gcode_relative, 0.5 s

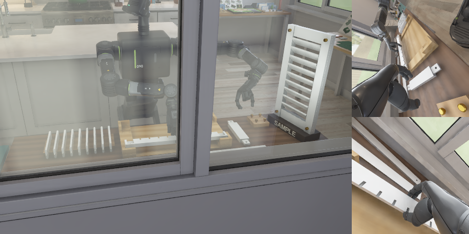R 583 42 842, -5 -2 -100, 100 -7 -5, 37, tips 14 21 124, 23 72 126, 6 73 125, -10 43 56, -22 42 51. L 461 459 909, 42 5 -91, -11 99 0, 61, tips 15 -9 124, 24 -85 126, 6 -85 125, -10 -40 66, -22 -39 60. Base. Camera 1927 -368 1653, -86 26 -45, 28 96 1

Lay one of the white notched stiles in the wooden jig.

T1 G91 G1 X8.3 Y-2.4 Z-11.9 A0.7 B-0.4 C0.2 S22.0
T2 G91 G1 X0.0 Y0.0 Z0.0 A0.0 B0.0 C0.0 S61.2
